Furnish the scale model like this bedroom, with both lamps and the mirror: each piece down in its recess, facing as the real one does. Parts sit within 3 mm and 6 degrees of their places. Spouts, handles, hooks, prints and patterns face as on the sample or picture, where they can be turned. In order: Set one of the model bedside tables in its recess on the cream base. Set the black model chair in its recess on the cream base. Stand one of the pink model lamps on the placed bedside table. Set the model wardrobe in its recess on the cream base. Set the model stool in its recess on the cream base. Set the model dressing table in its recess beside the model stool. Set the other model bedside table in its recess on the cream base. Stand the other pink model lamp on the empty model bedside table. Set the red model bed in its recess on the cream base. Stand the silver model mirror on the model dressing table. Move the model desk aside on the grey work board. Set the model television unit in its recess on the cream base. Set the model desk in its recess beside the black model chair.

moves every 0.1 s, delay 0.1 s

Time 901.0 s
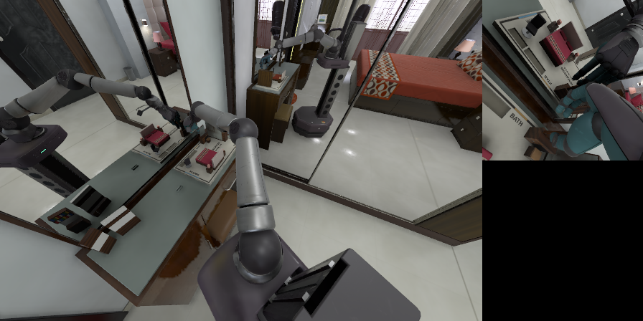C548 R427655446514594530407503535033t515523625i523571626m506571625r490541564l479539559e501586358 E462548

R472492438498498501500r500499501
R471492436498498501500
R471492435498497501500
R470492435498497501500
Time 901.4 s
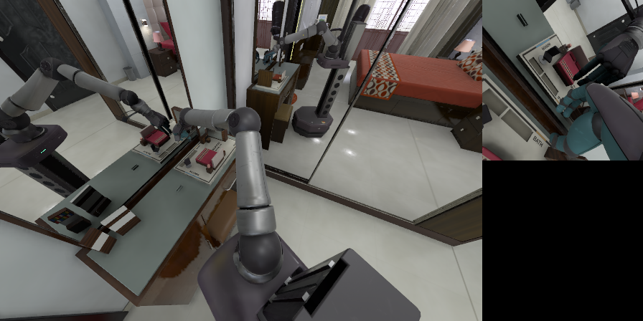C548 R417652425513595529406502533034t515522624i523571626m506572625r490540566l478539559e502572351 E462548

R471491436498497501500
R470491435498497501500
R471492436498497501500
R471492435498497501500
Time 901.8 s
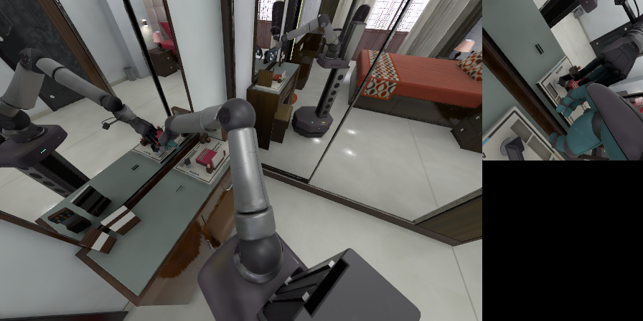C548 R407650403510596527404502530034t515522624i523571626m506572625r490540566l478539559e496561342 E462548

R471492436498497501500
R471492435497497501500e481482474
R471492435497497501500e482484474
R471493436497497501500e481486473
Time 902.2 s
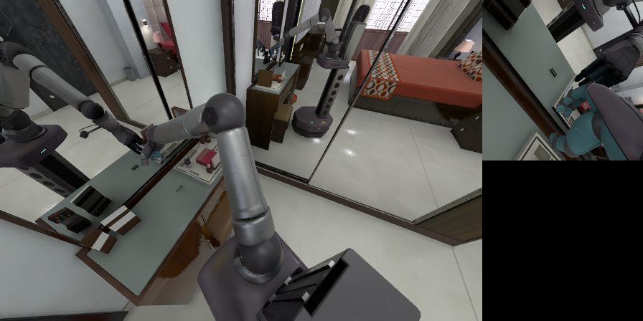C548 R396647381508596525404502526034t515522624i523571626m506572625r490540566l478539559e490552332 E462548

R471493436498497501500e479487472
R471493435498497501500
R472493435498497501500
R472494435498497501500
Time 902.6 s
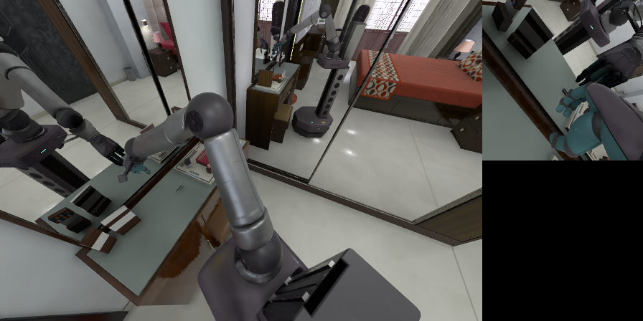C548 R386645359506597523403501523034t515522624i523571626m506572625r490540566l478539559e483548323 E462548

R472495436498497501500
R472496435498497501500
R472496435498497501500
R473497436498497501500
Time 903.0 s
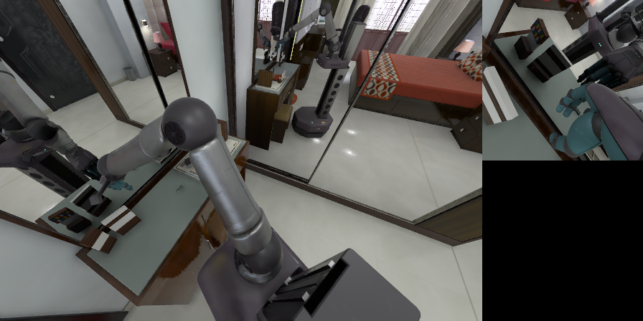C548 R376644338505598521402501519034t515522624i523571626m506572625r490540566l478539559e476545313 E462548

R473498437
R475499439498498501500e479504478
R476501442498498501500e479506480
R479503446e480507482
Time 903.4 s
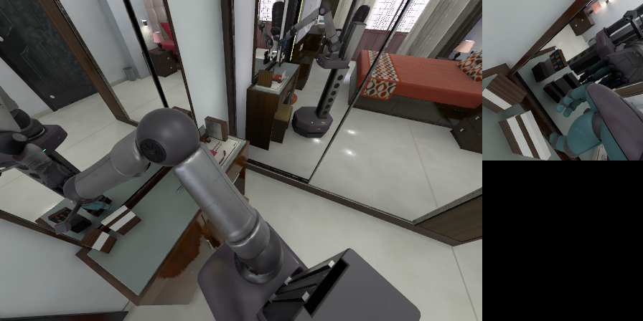C548 R366643316503598519401500517034t515522624i523571626m506572625r490540566l478539559e468545303 E462548

R483505452499498500500e481507482
R486507459
R491509469
R494510477499499501500
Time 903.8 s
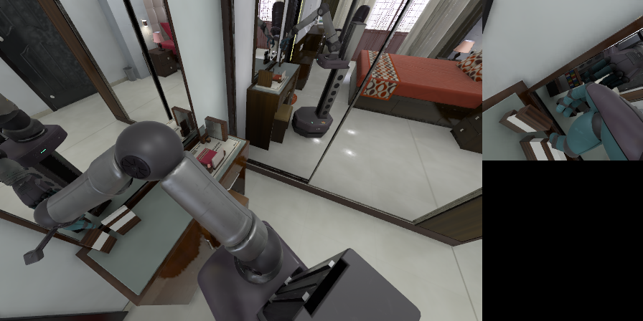C548 R360646300503598518401501515034t515522624i523571626m506572625r490540566l478539559e462547297 E462548

R498507487
hold
hold
R502499499
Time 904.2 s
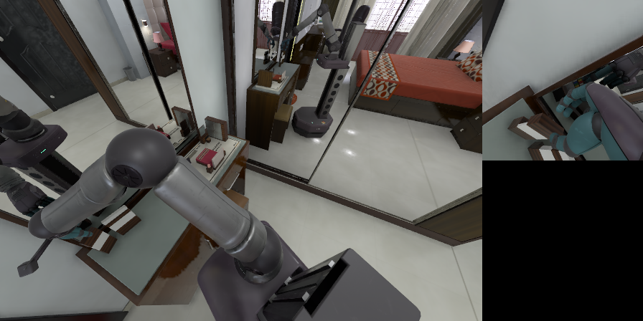C548 R359648296502599517401500514034t515522624i523571626m506572625r490540566l478539559e459548295 E462548

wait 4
R502499501
hold
hold
R502499500
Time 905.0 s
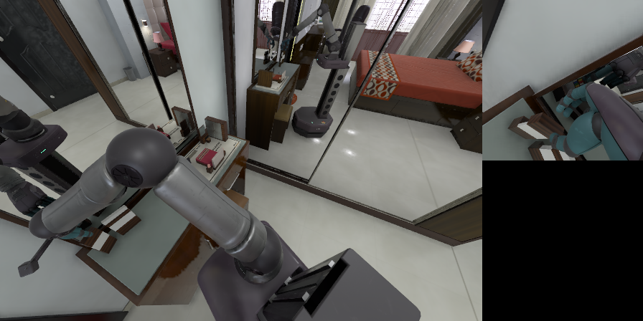C548 R359648296502599517401500514034t515522624i523571626m506572625r490540566l478539559e460548294 E462548

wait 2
R502504500
R502509499
R503513499501499500500
R502513499t500505500i500494500m500495500
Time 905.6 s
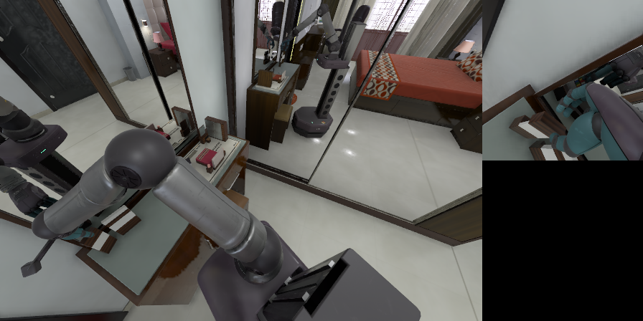C548 R359650296502599517401500514034t515522624i523571626m506572625r490540566l478539559e459548294 E462548

R502510500
R502507500500500500500t500505500i500494500m500495500
R502504500t500505500i500494500m500495500
R501502500t500504500i500494500m500495500
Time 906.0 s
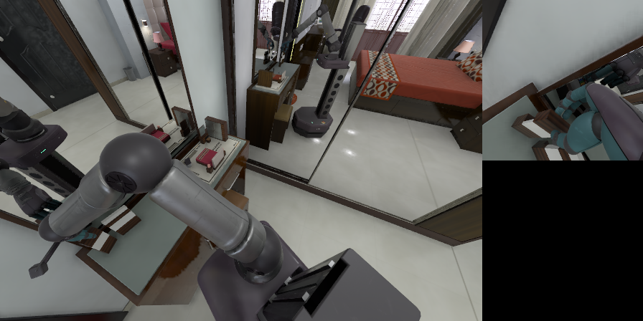C548 R359654296502598518401500513023t515527624i523565626m506566625r490540566l478539559e457549293 E462548

R501501500t500504500i500494500m500495500
R501501500t500504500i500494500m500495500
Rt500499500i500499500m500495500
Rt501503499i500497499m500499499
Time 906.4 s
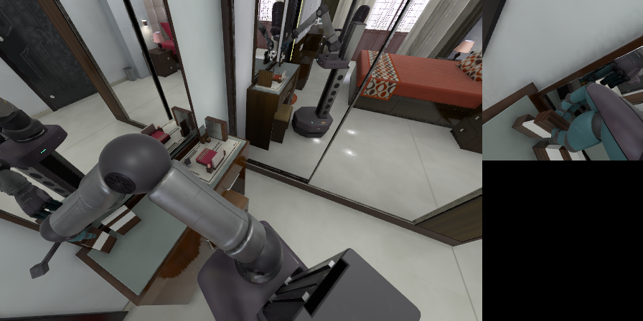C548 R359654296502598518401500513015t515529625i524560626m506561626r490540566l478539559e457550293 E462548

Rt501511497i499494498m500497498r500500499l500501499
R502499500t502519494i499491497m500495497r500500497l501500497
R502496500t503522493i498489496m499492496l501501497
R502491499r500500497
R501484499m499491496r500500497l501501498
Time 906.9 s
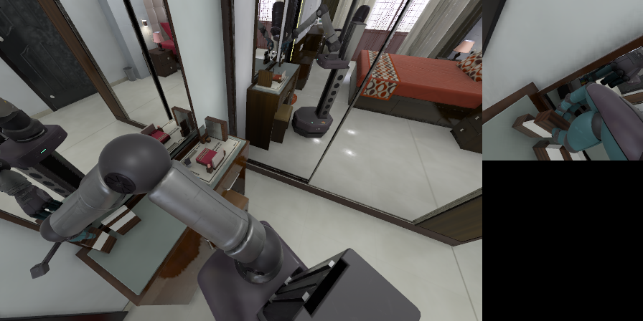C548 R360654296503598518401500513013t515531624i524559626m506560625r490540563l479539557e457550293 E462548

R501479499l500500498
R501482500r500500497l500500498
hold
Rr500501497l500501498
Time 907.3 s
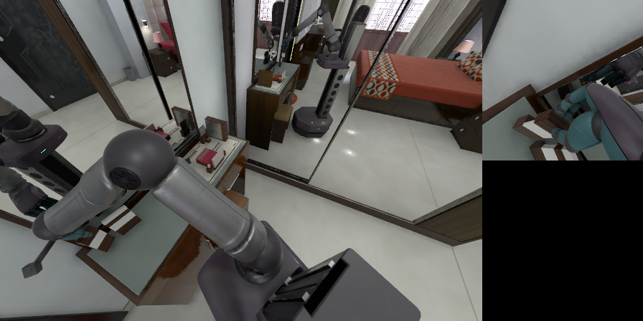C548 R359649296502598518401500513013t515531624i524559626m506560625r490540560l479540555e459548294 E462548

R501498500
hold
Rt502520493i498488496m500492497r499501498l500501498
R503497499500498500500
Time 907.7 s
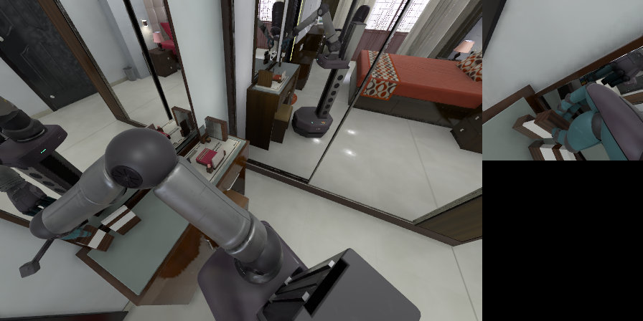C548 R359648296502598518401500513013t515531624i524559626m506560625r490541557l479541553e460548294 E462548

R505495498500495500500
R509492497500491501500r500502499
R513491497500486501500
R518491496499482500500
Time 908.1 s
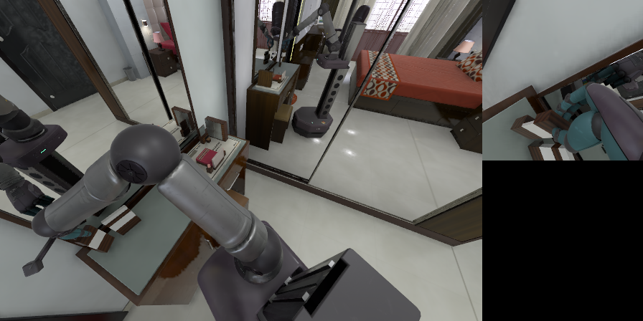C548 R361647295501598518400500507013t514531624i524559626m506560625r490543556l478542551e461547295 E462548

R521492496499479500500
R524492496499477500500
R526492496500476500500
R528492496500476500500
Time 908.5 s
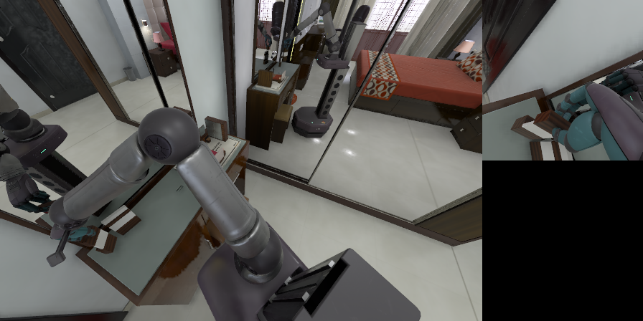C548 R368645294497599517402500482013t514531624i524559626m506560625r490543556l478542551e468545305 E462548

R529493496499476500500
R530495496499475500500e527518553
R531497497499475500500e526524554
R531498497499475500500
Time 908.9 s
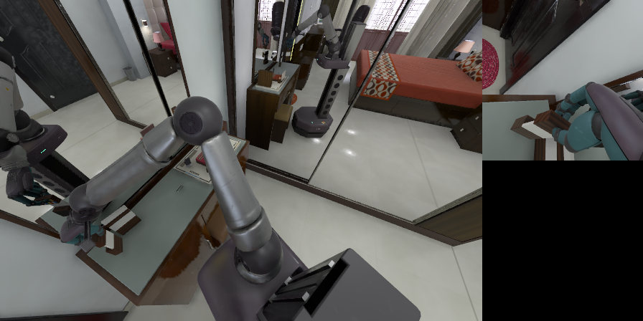C548 R377643292492599515411500455013t514531624i524559626m506560625r490543556l478542551e477548320 E462548

R531500497499475500500
R530502498499475500500t504520493i497488495
R529505498500476500500
R526508498500476500500
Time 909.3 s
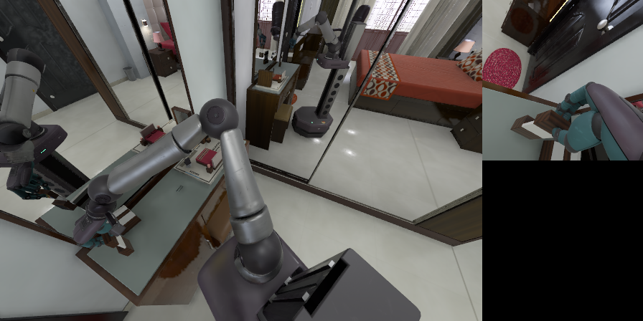C548 R387643291488599512428499431013t514531624i524559626m506560625r490543556l478542551e486558336 E462548

R524511498500477500500
R522515498499479500500
R519517499499482500500
R514517499500486499500
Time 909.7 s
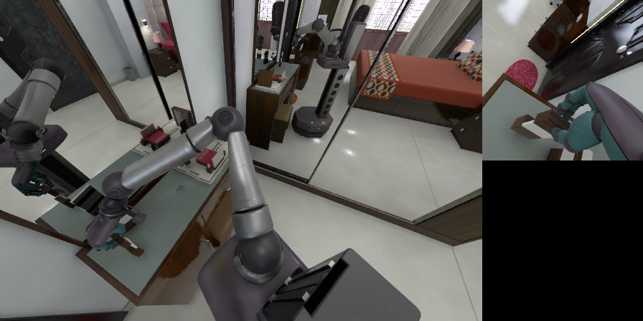C548 R394648290485599508448499414013t515531624i524559626m506560625r490543556l478542551e489569347 E462548

R509514499500490499500
R505509499
hold
R502501500
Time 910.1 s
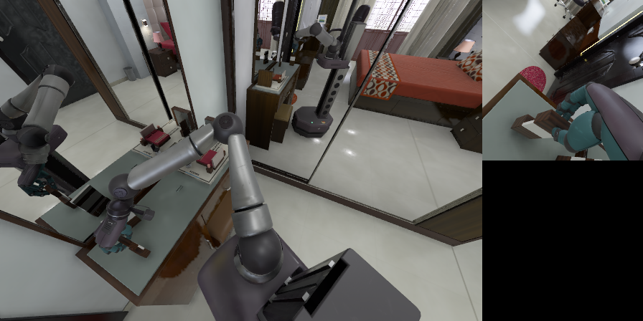C548 R397652290485599506458499409013t515531624i524559626m506560625r490543556l478542551e489576351 E462548

hold
hold
hold
R503500501500500502500
R504502501499500503500
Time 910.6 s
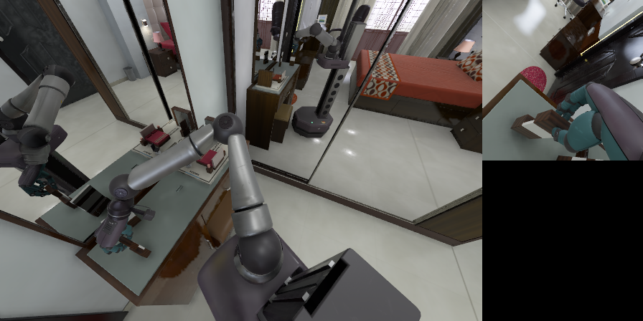C548 R397653290485599506458499409013t515531624i524559626m506560625r490543556l478542551e489577351 E462548

R505503501
R504503500
R503502500500500501500
R502502500
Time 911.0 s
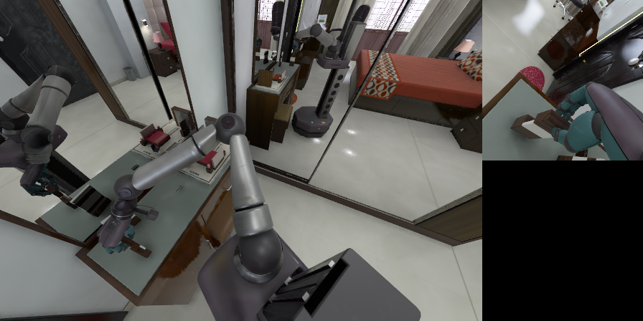C548 R398654291483598505458498409013t515531624i524559626m506560625r490543556l478542551e491578352 E462548

hold
hold
hold
Rt502515496i498491497m500493497
R501499500t501505499i499497499m500498499
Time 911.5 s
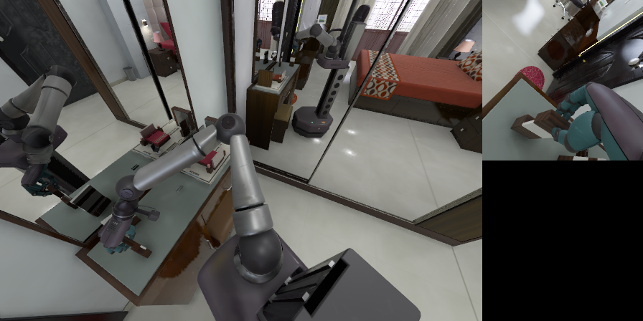C548 R398654291482598505458497409013t515531624i524559626m506560625r490543556l478542551e491578353 E462548

R501498500t500499500i500501500m500501500
Rt500497500i500503500m500503500
Rt500495500i500505500m500505500
R500498500t500492500i500511500m500508500r500498504l500499504
